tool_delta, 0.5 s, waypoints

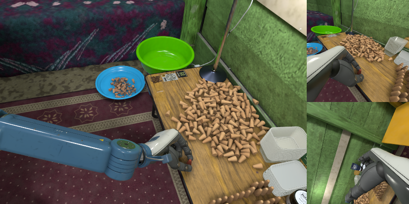R 224 348 -70, 35 -12 93, 89 36 -29, 136, tips 21 -15 175, 30 148 177, 6 149 178, -18 150 173, -40 147 146. L 144 653 319, 66 73 -16, -23 -1 -97, 5, tips 22 -46 176, 23 -83 178, 9 -62 105, -14 -57 94, -31 -56 84. Camera 985, 3 74 67, 100 -4 0

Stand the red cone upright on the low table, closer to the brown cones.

R500500500 L500500500500500500495t500494499i501508498m500501497r500500498l501499497
